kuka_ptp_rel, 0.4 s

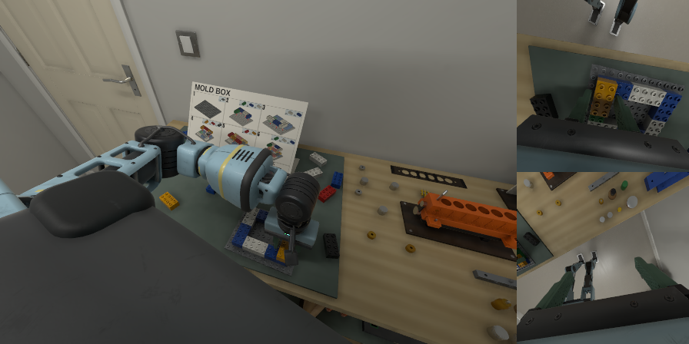R joints 129 68 -87 119 -70 106 -126, 368 -330 332, 0 0 -100, 0 -100 0, 110. L joints 85 34 -89 118 70 -89 95, 366 112 53, -1 0 -100, -19 98 0, 41. Torso joints 481. Base. Head 33 45. Camera 128 44 565, 59 38 -71, 54 -84 0

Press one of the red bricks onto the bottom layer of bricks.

R: PTP_REL {A1 -0.15, A2 -0.07, A3 -0.11, A4 -0.15, A5 -0.12, A6 -0.09, A7 -0.12}
L: PTP_REL {A1 4.34, A2 -0.88, A3 1.99, A4 -2.42, A5 5.40, A6 -1.87, A7 -4.05}
